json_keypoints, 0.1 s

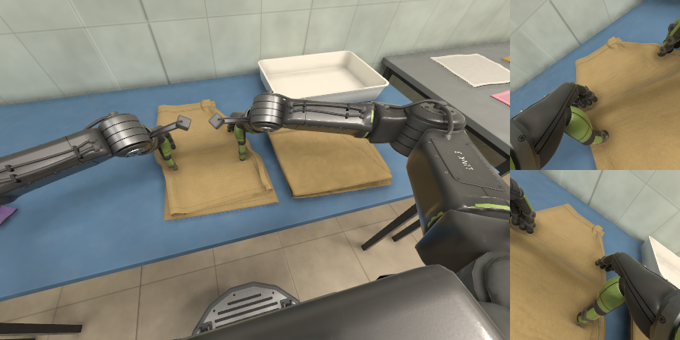R 544 -72 802, 8 16 -98, 99 9 9, 96, tips 15 -13 122, 21 106 124, 4 107 125, -12 106 122, -28 105 102. L 536 119 799, 6 -10 -99, -99 -11 -5, 64, tips 15 -7 124, 21 -86 126, 4 -86 125, -13 -87 121, -28 -89 109. Base. Head -14 52. Camera 95 -18 1241, 60 -15 -79, -24 -97 0
{"right": {"points": [534.9, -91.5, 920.3, 486.5, -77.0, 797.0, 601.6, -66.8, 807.6], "thumb": [15.0, -13.1, 122.4], "index": [21.2, 105.8, 124.2], "middle": [3.7, 106.7, 125.3], "ring": [-12.2, 106.5, 122.1], "little": [-28.1, 104.6, 102.1]}, "left": {"points": [529.6, 131.3, 918.3, 494.5, 114.3, 797.2, 578.3, 123.3, 801.1], "thumb": [14.9, -6.9, 124.2], "index": [21.0, -86.2, 125.6], "middle": [4.0, -86.3, 125.2], "ring": [-12.6, -87.0, 121.4], "little": [-27.7, -89.4, 108.8]}, "base": [0.0, 0.0, 0.000], "head": [-0.244, 0.908]}

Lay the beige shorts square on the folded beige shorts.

{"right": {"points": [532.2, -91.7, 919.8, 484.3, -77.1, 796.3, 599.3, -67.2, 807.3], "thumb": [14.9, -13.0, 122.3], "index": [21.1, 105.9, 124.0], "middle": [3.8, 106.9, 125.5], "ring": [-12.2, 106.6, 122.1], "little": [-28.0, 104.0, 102.5]}, "left": {"points": [529.5, 131.6, 916.1, 495.5, 114.8, 794.9, 577.9, 123.7, 799.0], "thumb": [14.8, -8.8, 124.3], "index": [20.9, -85.9, 125.2], "middle": [4.3, -86.5, 125.9], "ring": [-12.6, -86.1, 121.5], "little": [-28.1, -88.6, 109.5]}, "base": [0.1, 0.1, 0.000]}
